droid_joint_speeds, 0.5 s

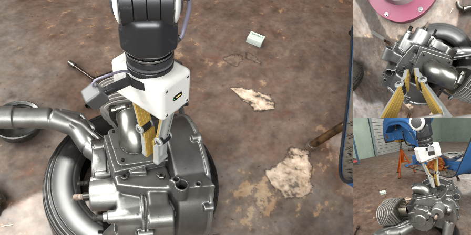R joints 37 100 72 -38 15 44, 350 -307 349, -14 -9 -99, 69 71 -16, 13. Camera 24 -275 871, 60 -11 -79, -4 -99 10

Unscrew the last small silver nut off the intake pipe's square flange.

[0.12, 0.06, 0.07, -0.21, -0.09, -0.30, 0.95]
